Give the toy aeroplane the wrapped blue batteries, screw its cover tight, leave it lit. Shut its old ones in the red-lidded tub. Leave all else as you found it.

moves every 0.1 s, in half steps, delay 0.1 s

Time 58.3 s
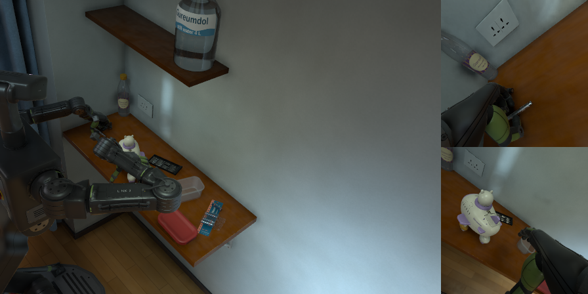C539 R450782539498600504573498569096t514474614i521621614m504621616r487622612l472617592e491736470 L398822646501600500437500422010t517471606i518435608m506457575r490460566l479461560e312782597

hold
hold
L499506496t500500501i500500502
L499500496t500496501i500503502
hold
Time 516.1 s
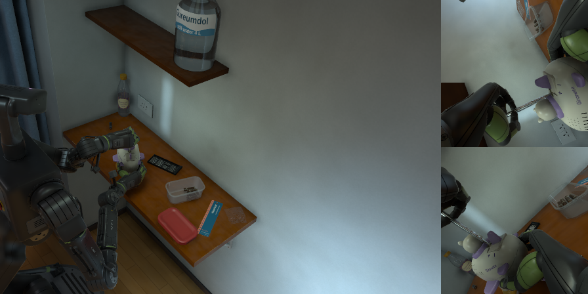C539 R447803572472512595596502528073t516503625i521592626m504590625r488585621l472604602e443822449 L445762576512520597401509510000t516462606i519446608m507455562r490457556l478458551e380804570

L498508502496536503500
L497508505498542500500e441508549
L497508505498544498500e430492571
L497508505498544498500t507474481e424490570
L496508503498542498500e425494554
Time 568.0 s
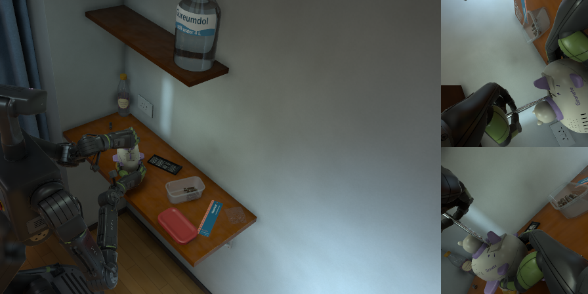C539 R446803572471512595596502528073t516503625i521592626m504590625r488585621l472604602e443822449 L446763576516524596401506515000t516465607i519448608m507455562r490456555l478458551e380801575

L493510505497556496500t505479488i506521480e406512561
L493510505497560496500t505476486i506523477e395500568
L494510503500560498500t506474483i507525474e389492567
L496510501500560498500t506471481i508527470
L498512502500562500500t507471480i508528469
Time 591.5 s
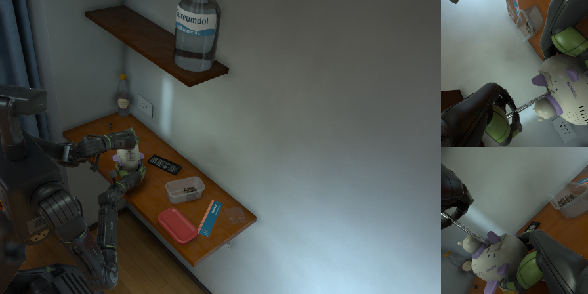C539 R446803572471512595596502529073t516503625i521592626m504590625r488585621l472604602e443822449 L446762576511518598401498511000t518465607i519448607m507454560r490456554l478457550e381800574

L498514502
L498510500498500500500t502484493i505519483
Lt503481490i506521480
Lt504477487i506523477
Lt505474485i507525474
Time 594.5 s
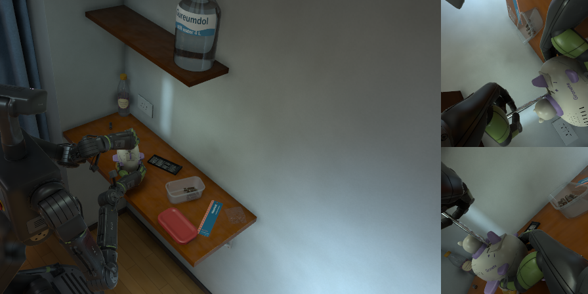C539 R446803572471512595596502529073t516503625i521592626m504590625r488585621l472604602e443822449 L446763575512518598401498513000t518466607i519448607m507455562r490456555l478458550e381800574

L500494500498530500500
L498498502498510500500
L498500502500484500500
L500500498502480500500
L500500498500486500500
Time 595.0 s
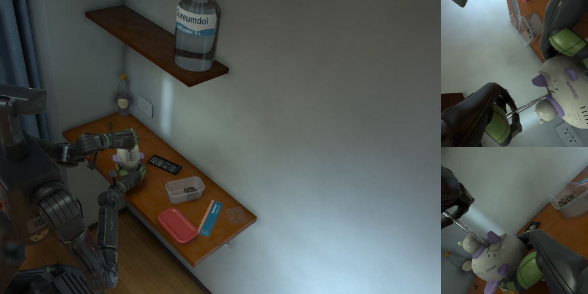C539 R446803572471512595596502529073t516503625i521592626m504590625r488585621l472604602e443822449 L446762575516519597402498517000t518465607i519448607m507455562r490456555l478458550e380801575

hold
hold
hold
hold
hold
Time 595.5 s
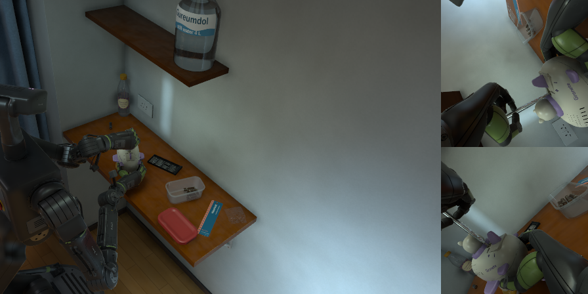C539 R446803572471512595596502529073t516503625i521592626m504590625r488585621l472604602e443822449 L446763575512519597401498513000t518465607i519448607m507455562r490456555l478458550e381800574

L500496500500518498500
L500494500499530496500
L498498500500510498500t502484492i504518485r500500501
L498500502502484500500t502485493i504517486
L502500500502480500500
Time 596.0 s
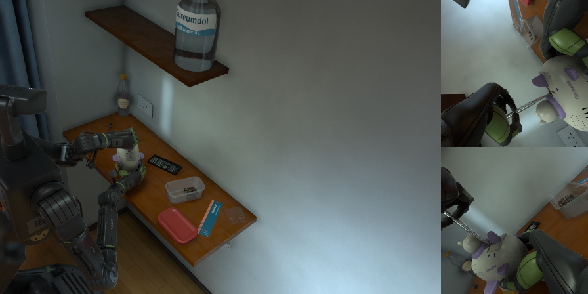C539 R446803572471512595596502528073t516503625i521592626m504590625r488585621l472604602e443822449 L447762576521519596402499522000t518465607i519448607m507455562r490456556l478458550e378802576

L500500498500486500500
hold
hold
hold
hold
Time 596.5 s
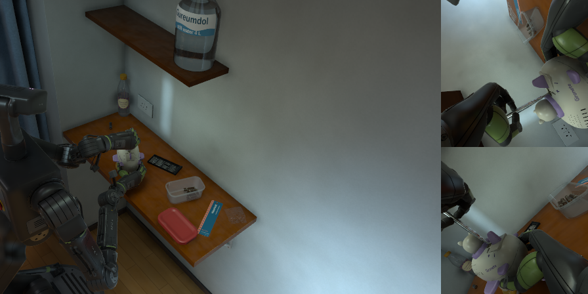C539 R446803572471512595596502529073t516503625i521592626m504590625r488585621l472604602e443822449 L447763575513518597401499513000t518465607i519448607m507455562r490456556l478458551e381801574

hold
L496508501498500498500
L494514501496498499500
L496512501
Lt503482490i505519483
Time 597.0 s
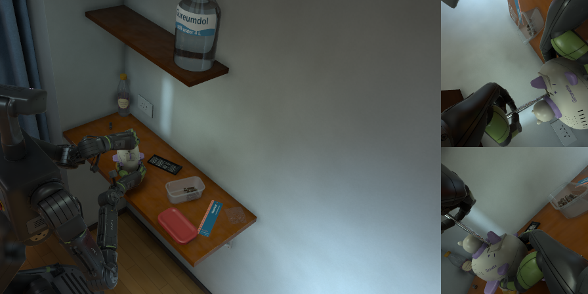C539 R446803572471512595596502528073t516503625i521592626m504590625r488585621l472604602e443822449 L446764575512520597401500513000t517465607i519448608m507455562r490456556l478458551e380802573

Lt504479488i506522480
Lt504476485i506524477
L498506502500502502500t505473482i507526472
L498496500502518502500t506471479i508528468
L498486498502528502500t506471480
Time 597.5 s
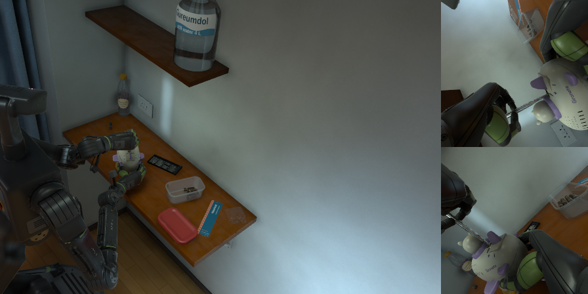C539 R446803572471512595596502529073t516503625i521592626m504590625r488585621l472604602e443822449 L446764575514520597401500515000t516463606i519447608m507455562r490456556l478458551e380802573

L498488500502510502500
L500496500502486500500t505476484i507527472r500500499
L502500498502480500500t504480488i506526476m500499498r499499498l500499499
L500500498500486500500t504484491i506523480
Lt503488495i505520484
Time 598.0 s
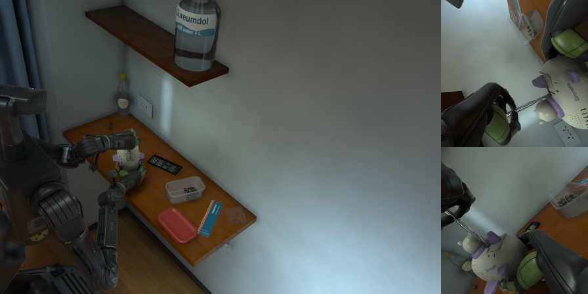C539 R446803572471512595596502529073t516503625i521592626m504590625r488585621l472604602e443822449 L446763575514518597401499514000t517462606i519446608m507455561r490456555l478458550e380801574

L498498500500498500500t503489495i504519485
Lm500500501r500501500l500500501
L498498500
hold
Li504516486m500501501r500500501
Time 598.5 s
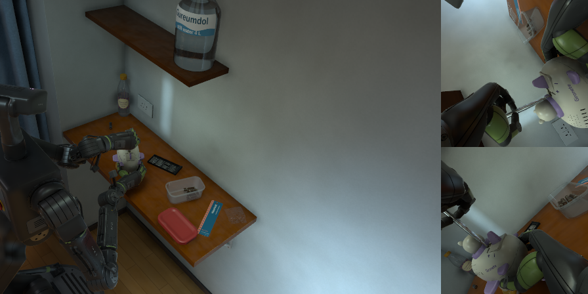C539 R446803572471512595596502529073t516503625i521592626m504590625r488585621l472604602e443822449 L446763575512518598401499513000t517465607i519448608m507454561r490457555l477457550e381801573

L498498502497498496500t502489495i503515487
L498498502495498493500t502490496i503515488l501501500
L498498500495498493500i503514489
L498500500t502491497i503513489
L498500500500500498500
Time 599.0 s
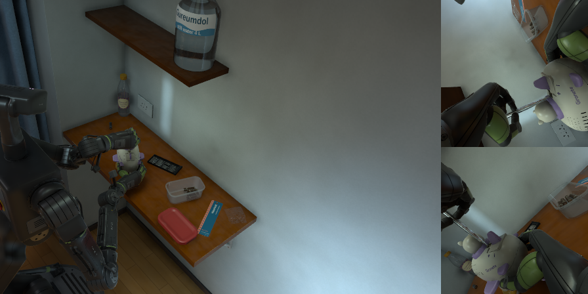C539 R446803572471512595596502529073t516503625i521592626m504590625r488585621l472604602e443822449 L446763575512521597401503511000t517465607i519448608m507455562r490457556l478458550e381802573

Li503513490
Lt502491497i503512490
hold
hold
L498496498
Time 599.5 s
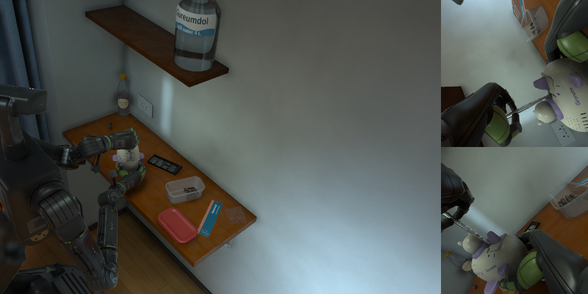C539 R446803572471512595596502529073t516503625i521592626m504590625r488585621l472604602e443822449 L446763575512521597401504511000t517466607i519448608m507455562r490457556l478458550e381802573

L498494498
L498496498498500500500i503512491
L498500498
hold
hold
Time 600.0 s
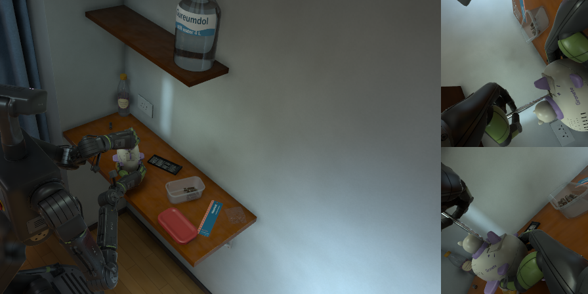C539 R446803572471512595596502529073t516503625i521592626m504590625r488585621l472604602e443822449 L446763575512522597401504511000t517466607i519448608m507455562r490457556l478458550e381802572

hold
L496496501
L496496503500498502500
L496498503
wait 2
L498510500498500502500
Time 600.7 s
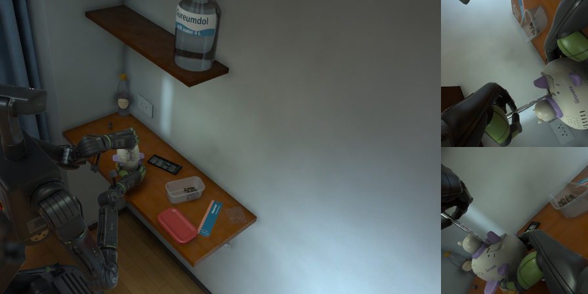C539 R446803572471512595596502529073t516503625i521592626m504590625r488585621l472604602e443822449 L446763575511522597401503510000t517466607i519448608m507455562r490457556l478458550e382801572

L498518502498502502500
L498514502498502502500
Lt502488495i503513490
Lt503486493i504515488
Lt504484491i504517486
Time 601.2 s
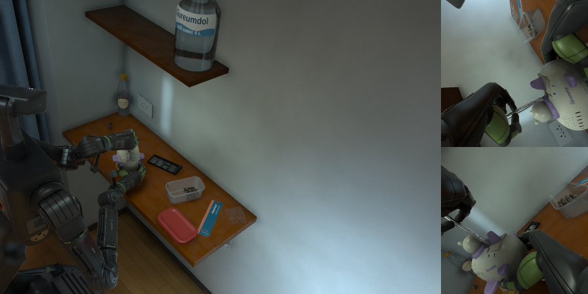C539 R446803572471512595596502528073t516503625i521592626m504590625r488585621l472604602e443822449 L446764575511523597401502511000t516466607i519448608m507455562r490457556l478458550e380802572

Lt504482490i504518484
Lt504480489i505520483
Lt504480489i505520482
hold
hold
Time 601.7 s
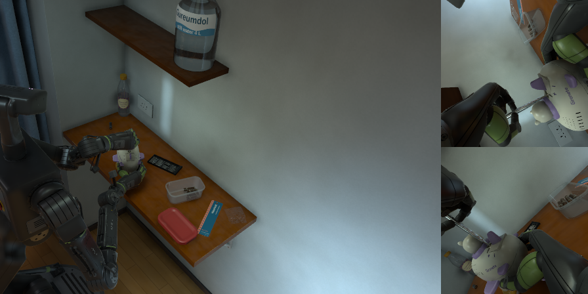C539 R446803572471512595596502529073t516503625i521592626m504590625r488585621l472604602e443822449 L446764575511523597401502511000t516465606i519448608m507455562r490457556l478458550e380802572

hold
L499508504498524500500
L497508505498550498500e428518547
L493510505497560496500e407510569
L493510505497562496500e397502570
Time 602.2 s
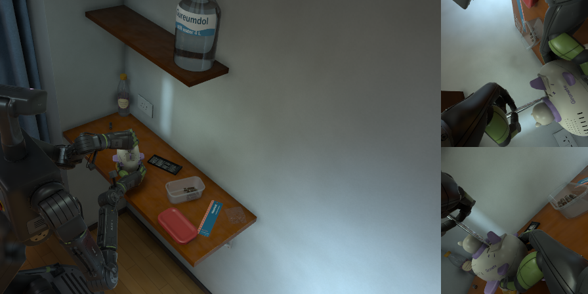C539 R446803572471512595596502529073t516503625i521592626m504590625r488585621l472604602e443822449 L446764575528523593404503529000t516464606i519448608m507455562r490457556l478458550e374804577

L495510505496562499500e393494567
L497510505498562500500e388480565
L497512505498562500500e388466565
L497512505498562500500e392450563
L497512505498556500500e407438556
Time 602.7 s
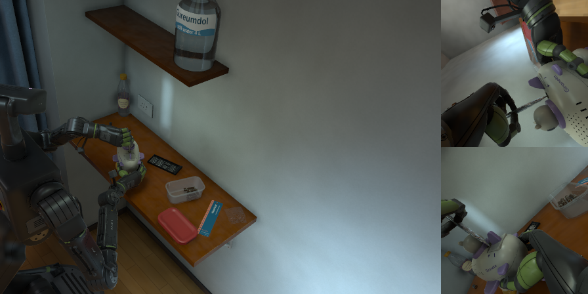C539 R446803572471512595596502529073t516503625i521592626m504590625r488585621l472604602e443822449 L447765574574522563435505576000t515464606i519448608m507455562r490457556l478458550e347800595

L499512504498550500500e426432548
L499512504498548502500t506481491e447436538
L499512508496544503500e471462521
L501512508496542503500e498502498
L501514504498548500500e522528485
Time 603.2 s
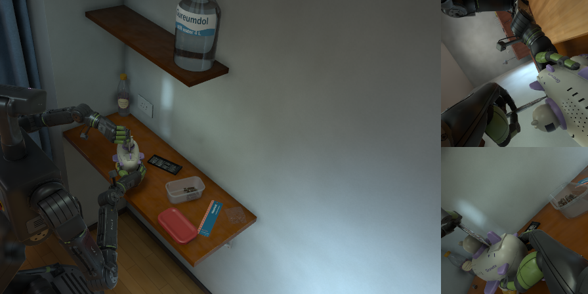C539 R446803572471512595596502528073t516503625i521592626m504590625r488585621l472604602e443822449 L447766574595523523475505597000t515464606i519448608m507455562r490457556l478458550e331784606

L498514502498556500500e542530484
L496514503498562500500e557518489
L498514502498564500500e570504492
L498502502498550498500e560494495
L500486500
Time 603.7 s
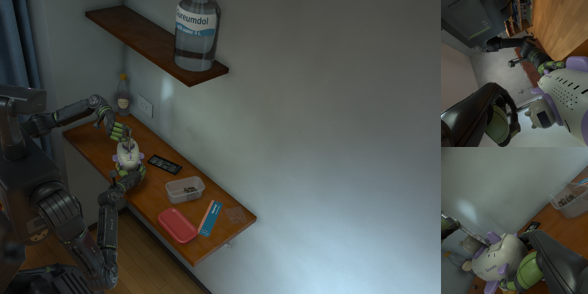C539 R446803572471513595596502528073t516503625i521592626m504590625r488585621l472604602e443822449 L446767573594523475524506597000t515464606i519448608m507455562r490457556l478458550e343788603

L499482494504490497500
L494486489509454491500t505483492i505519483
L492496487512430486500t504487494i504517486
L492494489508432489500t504484492i505519483
L497494490505448493500t503482491i505520482
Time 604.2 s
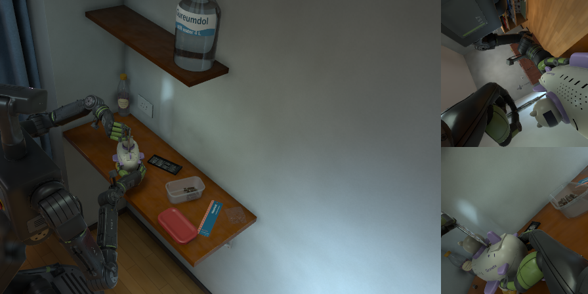C539 R446803572471512595596502529073t516503625i521592626m504590625r488585621l472604602e442822449 L446764573598519495505501600000t518464606i519448608m507455562r490457556l478458550e336788604

L503496491501458496500t503481490i505521481
L505498491502460498500t503483492i505519483e500496502
L503498493502460500500t502488495i504516486r500500499l500499500
L503498493502458500500t502493498i503512490m500499499
L505498495500448500500m500499500
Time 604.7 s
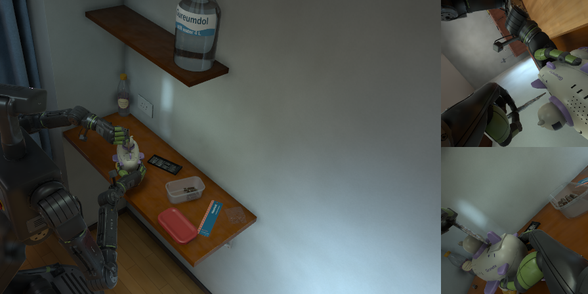C539 R446803572471512595596502528073t516503625i521592626m504590625r488585621l472604602e442821449 L446763572592514536464499593000t518464606i519448608m507455562r490457556l478458550e332787604

L508496497500438500500t502490496i504514488l501500500
L508496499498432502500t502487494i504516486m500500501
L508498501497422505500t502484493i504517485
L509496507493410505500t503482491i505519483
L507496505490416503500t503480490i506520481r500500501
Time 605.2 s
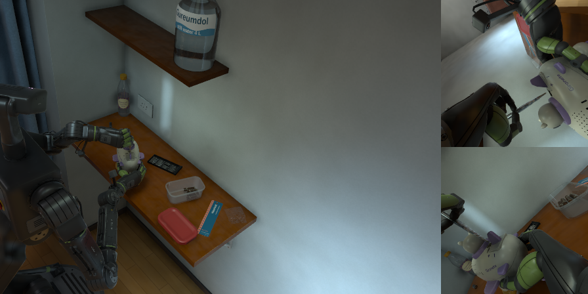C539 R446803572471512595596502528073t516503625i521592626m504590625r488585621l472604602e442822449 L446763574558516580419500559000t518465607i519448608m507454562r490457555l478458550e360802589

L502500500494438503500
L498502498500462502500t503481490
L498502500502480502500t502482491i505520482
L498500500500490500500t502487494i504517485m500500499r500500499
L498500500500496500500t501492497i503513489
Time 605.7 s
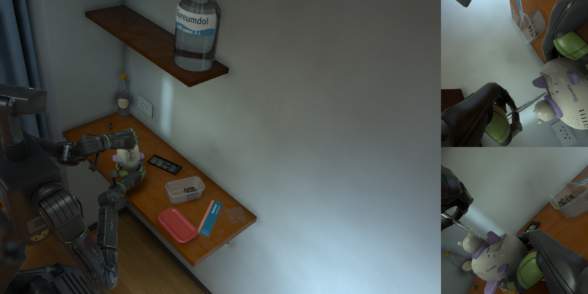C539 R446803572471512595596502529073t516503625i521592626m504590625r488585621l472604602e442822449 L446763575513521597401501513000t518465606i519448608m507454562r490457556l478458550e381799575

Lt501493498i503512490
hold
Lm500500501
L500500500502500502500t502488495i504515487l500500501
L500502502504500501500t502485493i504516485
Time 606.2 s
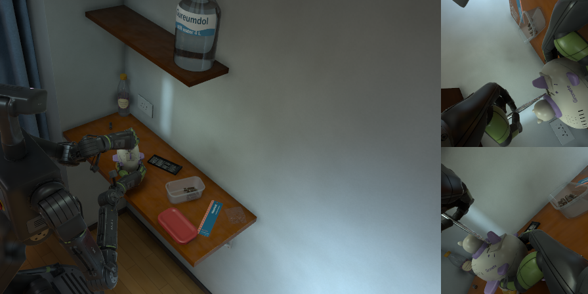C539 R446803572471512595596502529073t516503625i521592626m504590625r488585621l472604602e442822449 L446763575511521597401501511000t518466607i519448608m507454562r490457555l478458550e381799575

L500502502506502501500
L498502502504502501500i504517485
L498502502
hold
hold
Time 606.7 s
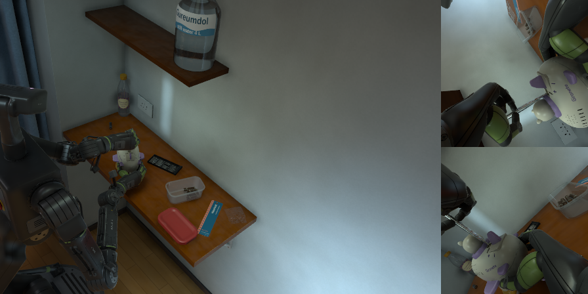C539 R446803572471512595596502529073t516503625i521592626m504590625r488585621l472604602e442821449 L446764576512518598401499512000t518465607i519448608m507454562r490457555l478458551e380799576

hold
L498508500
L496516501498504500500e483508511
L496512501498526498500e458512529
L496510503495548497500t504483492i505519482e426518546
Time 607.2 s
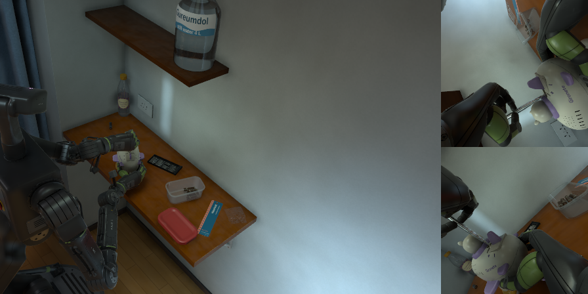C539 R446803572471512595596502529073t516503625i521592626m504590625r488585621l472604602e442822449 L446765575516518597401500516000t517465606i519448608m507454562r490457555l478458551e379800577

L493512505495558497500t504479489i505522479e403516557
L493512505497562496500t505476486i506523476e390504563
L496512503498562498500t505474484i507525473e385488566
L498512502498562500500t507472482i508527470
L496512503498562500500t507471480i508528468
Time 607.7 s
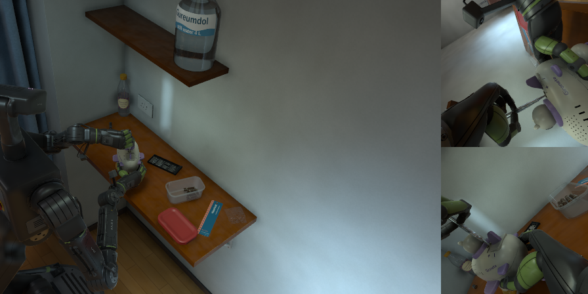C539 R446803572471513595596502528073t516503625i521592626m504590625r488585621l472604602e443822449 L447765575564518575423503564000t516464606i519448608m507454562r490457555l478458551e356801592

L496512503498562500500
L497512505498554500500
L499510504498546500500e430410547
L500510502498542502500t508474482i509530467e448398544
L499510504498534502500e464412532
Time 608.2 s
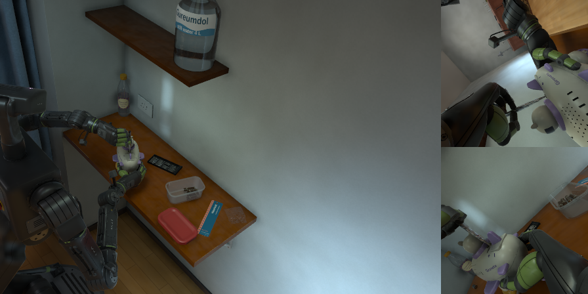C539 R446803572471513595596502528073t516503625i521592626m504590625r488585621l472604602e443822449 L447766573592518536463503593000t515461605i519445608m507454562r490457555l478458551e331783607

L499510506498526500500e476440518
L501510506498524500500e491476505
L501510504498524502500e503514495
L500510498498524502500e511538490
L497512496498534502500e522552485
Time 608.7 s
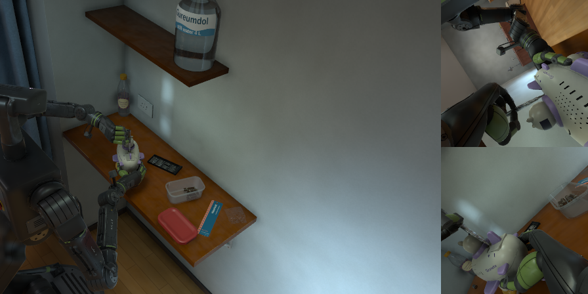C539 R446803572471512595596502528073t516503625i521592626m504590625r488585621l472604602e443822449 L447767574597518514485503599000t516461605i519445607m507454562r490457555l478458551e326771611

L498512498498550502500e540552484
L496512501498562500500
L496512503498564498500
L496502501498548498500
L500488498
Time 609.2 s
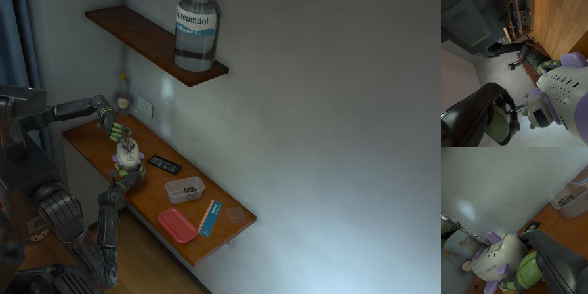C539 R446803572471512595596502528073t516503625i521592626m504590625r488585621l472604602e443822449 L446767573593518469531504595000t516461605i519445607m507454562r490457555l478458551e338781608

L499484494503486495500
L495488491508448489500t506477485i509529470e436524491
L490496487512428484500t505481489i508527474l501500499e415524488
L492494489508438487500t505478486i508529471
L499492492503458493500t505475483i509530468
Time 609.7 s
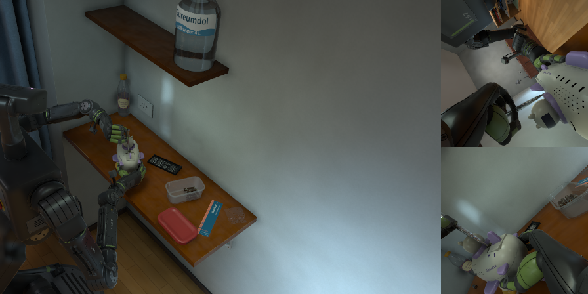C539 R446803572471513595596502528073t516503625i521592626m504590625r488585621l472604602e443822449 L445765572599511502499497600000t518462605i519446607m507454562r490457555l478458551e331784606

L503496495502468498500t505477486i508529471
L503498495502472498500t504481490i507527475m500500498r500499499l500500499e490470512
L501498494502472498500t503485493i506524479r500499498l499499499
L501498492500472500500t503489496i505521483
L503500495500472500500t503491497i505519485r499500500
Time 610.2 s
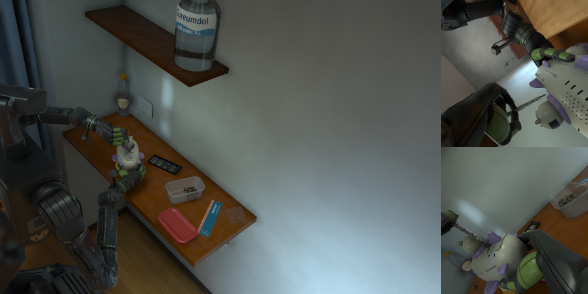C539 R446803572471512595596502528073t516503625i521592626m504590625r488585621l472604602e443822449 L445764572595508530470497595000t518463606i519446607m507454561r490456554l477457549e326778608

L506498497500468500500t503489496m500500501l501501501
L507500495500454500500
L508498497500440502500t502483492i505520482m500500502r500500501
L508496499500432502500t503479488i506522478
L510496500497422505500t503476485i507524475r500500501l501500501
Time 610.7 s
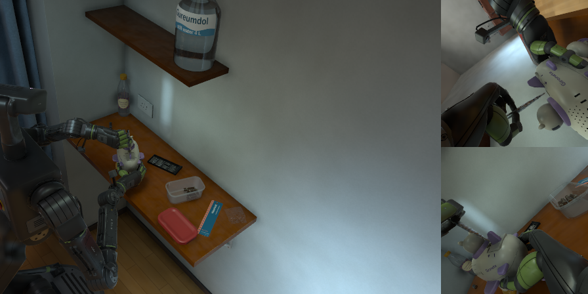C539 R446803572471512595596502528073t516503625i521592626m504590625r488585621l472604602e443822449 L446763573575509565435497576000t519465607i519448607m507454562r489456555l478458550e342797598

L511498504489410506500t504473483i508526472e662528395
L507498505489416506500t504471480i508528468e641504404
L502500500494440503500t504471481
L498502498500462502500t504472482
L498500500500478502500t504474483i509529468
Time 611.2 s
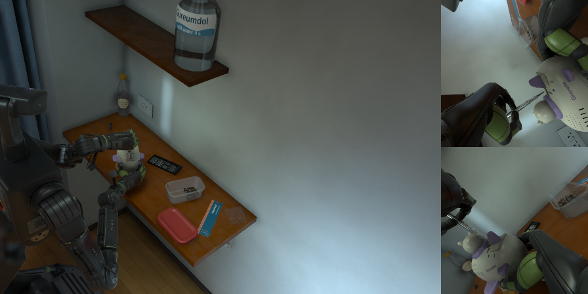C539 R446803572471512595596502529073t516503625i521592626m504590625r488585621l472604602e443822449 L446764575519517597402499520000t519462606i519446608m507454563r490457556l478458551e376803576

L500500500500490500500t503479487i508527472m500500499r500500499l500500499
Lt502483490i507525476m500499497r500499498l500499498
Lt502487494i506523480
Lt501491497i505520484m500500499
Lt501490496i505519484m500501501r500500501l500501501
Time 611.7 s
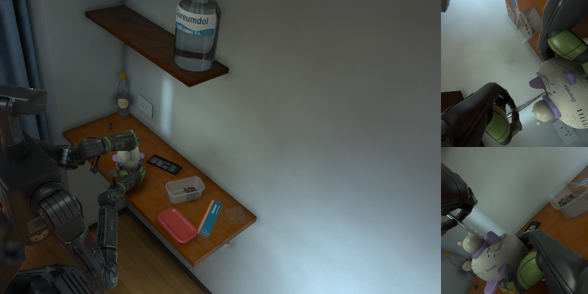C539 R446803572471512595596502529073t516503625i521592626m504590625r488585621l472604602e443822449 L446764575512517598401499513000t519464606i519447608m507453560r490456554l478457549e380802573

L496498501500500502500
L494498501500498502500t501486494m500501502l501501501
L494498503502496502500
L496500503
Rt504554487m501480496 L496500501
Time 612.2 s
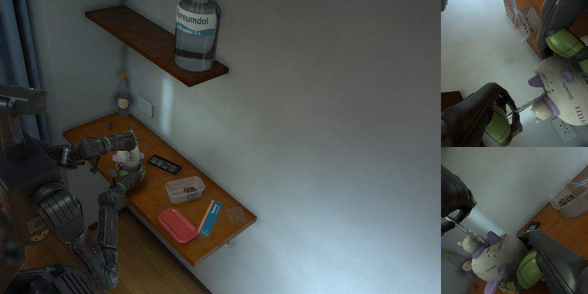C539 R446803572471512595596502529073t516503625i521592626m504590625r488585621l472604602e443822449 L445764576510516598401498511000t519465607i519448608m507455562r490456555l478458550e380802573

hold
hold
L498500500
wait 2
L500498498500502500500
L504496497
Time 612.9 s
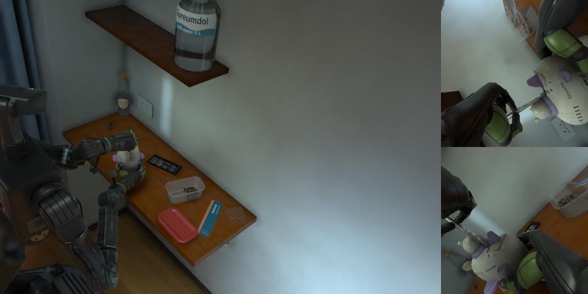C539 R446803572471512595596502529073t516503625i521592626m504590625r488585621l472604602e443822449 L445764576510516598401498511000t519465607i519448608m507455562r490456555l478458550e380802573

L504498497498502500500
L502500498498502500500
L498500498500502500500
hold
hold
